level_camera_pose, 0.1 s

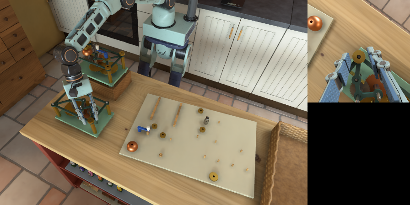R -266 741 522, 15 94 -31, -90 0 -44, 38. Base. Camera 1703, 1 77 63, 100 -1 0
R433685381515594469410500456038 B500500500

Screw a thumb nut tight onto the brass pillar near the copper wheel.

R433685381519594471416500446015
